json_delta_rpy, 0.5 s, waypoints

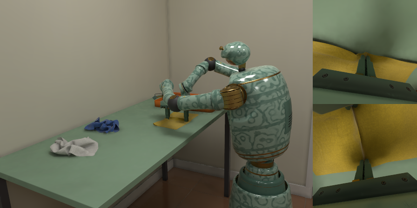R 465 14 14, 1 -1 -100, 3 -100 1, 2. L 600 15 14, 0 0 -100, 5 -100 0, 2. Base. Camera -294 1541 548, 52 -82 -24, -85 -53 -5

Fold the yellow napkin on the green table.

{"right": {"position": {"x": -1.1, "y": -0.3, "z": 2.9}, "rotation": {"roll": 0.0, "pitch": -1.2, "yaw": 0.0}, "grip": 0.18}, "left": {"position": {"x": 0.4, "y": -0.1, "z": -2.6}, "rotation": {"roll": 0.1, "pitch": 0.2, "yaw": 0.0}, "grip": 0.00}}
